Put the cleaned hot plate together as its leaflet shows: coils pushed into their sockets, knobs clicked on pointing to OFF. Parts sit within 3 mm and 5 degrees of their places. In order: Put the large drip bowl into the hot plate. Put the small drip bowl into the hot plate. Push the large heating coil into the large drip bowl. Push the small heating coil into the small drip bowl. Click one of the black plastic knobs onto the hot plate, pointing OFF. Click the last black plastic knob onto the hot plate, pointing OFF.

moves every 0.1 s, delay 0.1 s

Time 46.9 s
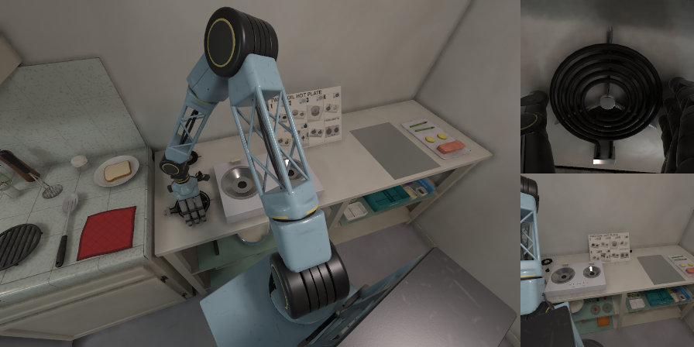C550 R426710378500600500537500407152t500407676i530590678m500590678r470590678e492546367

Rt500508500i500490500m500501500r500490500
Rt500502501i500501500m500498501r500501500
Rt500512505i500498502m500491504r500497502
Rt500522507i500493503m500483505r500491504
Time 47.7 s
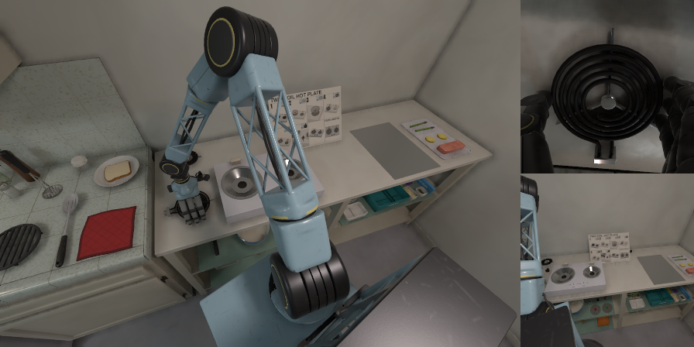C550 R426710378500600500537500407152t500413677i530583679m500589678r470584679e492546367

R500469500
R501470500
R500481500499500500500
hold
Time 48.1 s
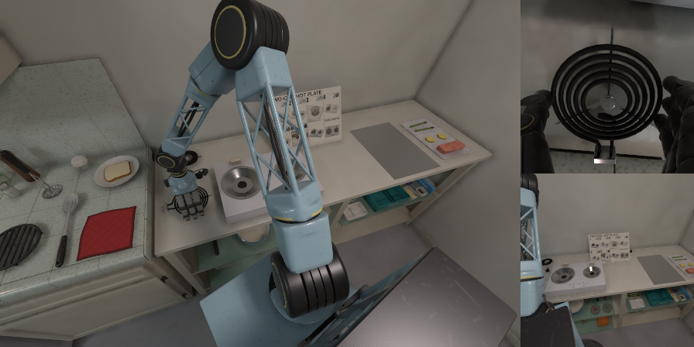C550 R426700377500600500537500407152t500413677i530582680m500588678r470583679e498540363

hold
R500499500
hold
R501489503501503501500
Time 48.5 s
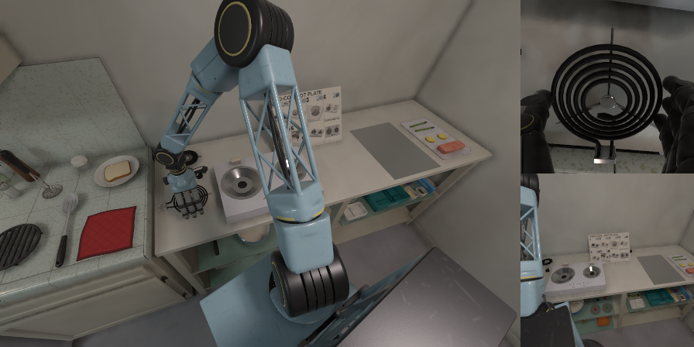C550 R426698377500600500537500407152t500413677i530582680m500588678r470583679e499540362

R502477507502507503500
R506469516504517506500
R513469526506527508500
R522474531505537509500
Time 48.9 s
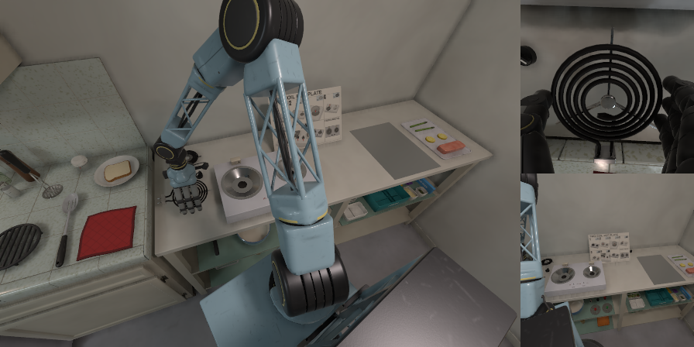C550 R427690381496600503525504403152t500413677i530582680m500588678r470583679e503534357

R532479531503543508500
R544485526500547507500
R552490517498547505500
R558495506495546503500i500491502m500480505r500488503
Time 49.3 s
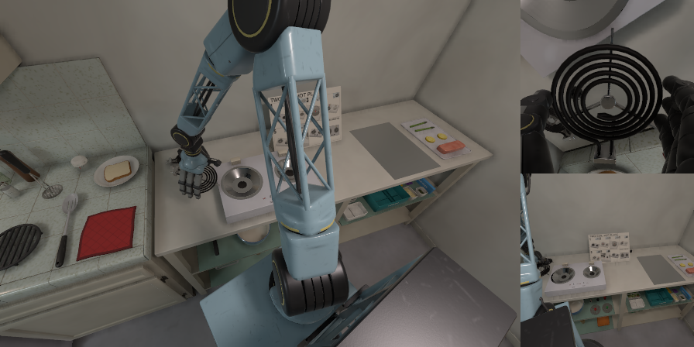C550 R439681394490599513465508407152t500413677i530582680m500588678r470583679e510524344

R561499496493544500500
R557504489491538498500
R547506486491531496500
R534508487493522496500
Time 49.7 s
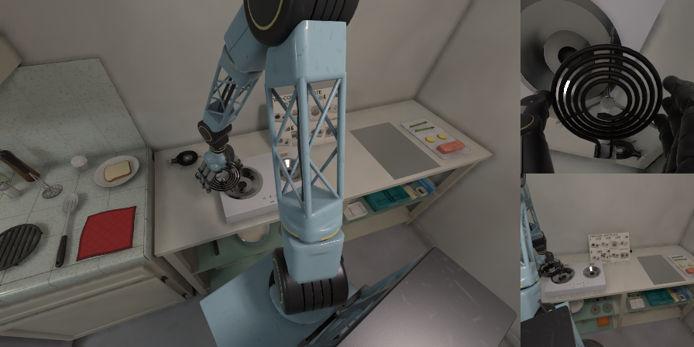C550 R464681393495600509416501447152t500413677i530582679m500588678r470583679e515520337

R522509490495514496500
R511507493497506497500
R504503497
hold
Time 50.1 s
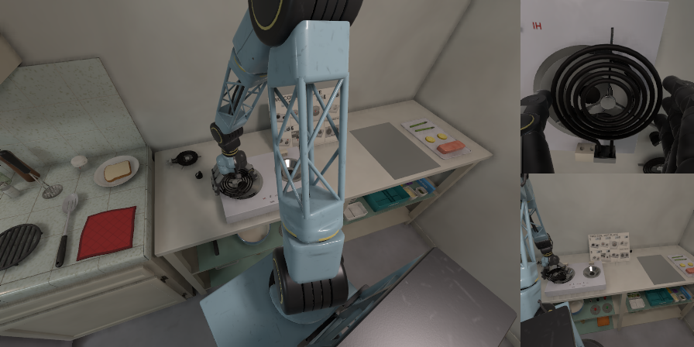C550 R475685389501600501405501468152t500413677i530582679m500588678r470583679e516520337

R500499500500500500500
hold
hold
R507505503
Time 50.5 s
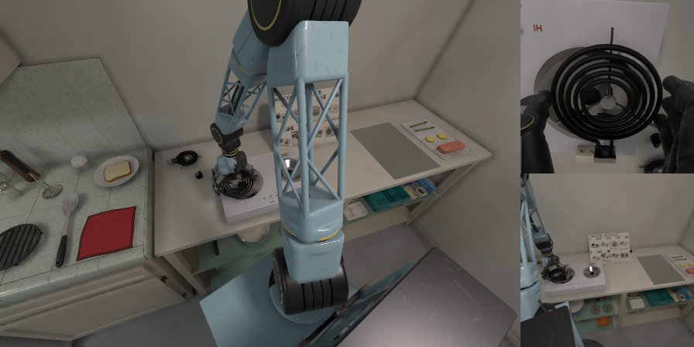C550 R475685389501600501405502468152t500413677i530582679m500588678r470583679e516520337

R516512505
R521516507
R519515507501500501500
R511509506
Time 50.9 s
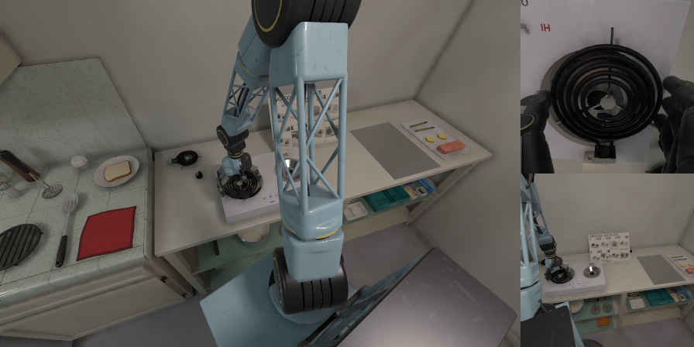C550 R479688390502600501405502468152t500413677i530582679m500588678r470583679e517522341

R504503507
R498499509
R496499510
R496499511
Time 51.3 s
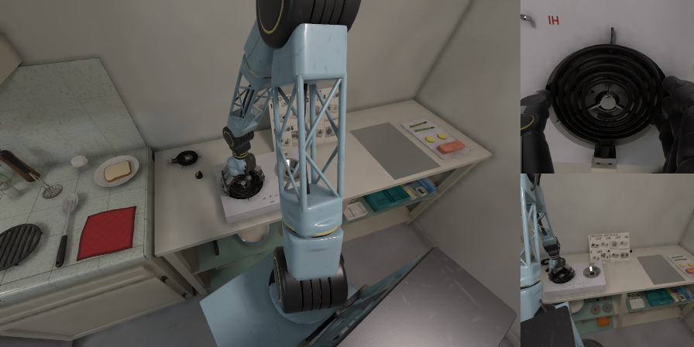C550 R483692394501600501405501468152t500413677i530582679m500588678r470583679e518523345

R497499511
R497499509m500479505r500489502
R498499506
R499500503
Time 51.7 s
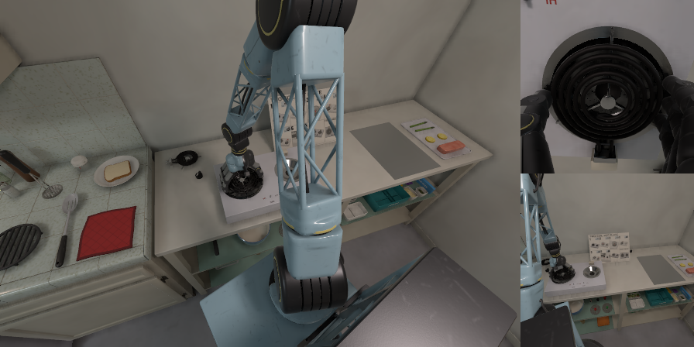C550 R481692398501600501405501468152t500413677i530582679m500588678r470583679e518525347

R499501503
hold
hold
R499501503t500516504i500495501m500487504r500494502
Rt500503501i500499500m500498501r500499500
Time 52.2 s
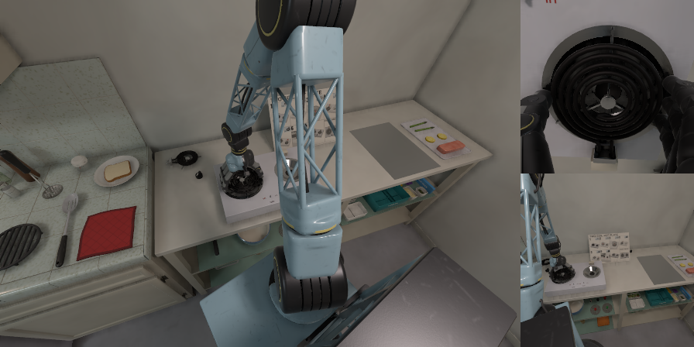C550 R481692399501600501405501468152t500413677i530582679m500588678r470583679e517525348

Rt500499500i500501500m500501500r500501500
R499501502
Rt500500501i500501501m500500501r500501501
Rt500500501m500500501
Rt500499501i500503501m500501501r500503500
